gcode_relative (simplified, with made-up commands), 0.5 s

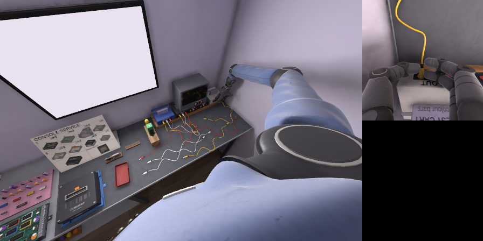R 744 -850 68, 11 0 -99, 2 100 0, 7, tips 0 -16 158, 15 13 160, -15 13 160. Base. Head -29 52. Camera 123 -48 927, 54 -29 -79, -48 -88 0

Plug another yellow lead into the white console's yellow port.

G91 G1 X0.0 Y0.0 Z0.0 A0.0 B0.0 C0.0 S0.0
M100 (thumb) 0.0 1.3 -1.4
M100 (index) 0.0 -2.5 -2.0
M100 (middle) 0.0 -2.0 -1.8
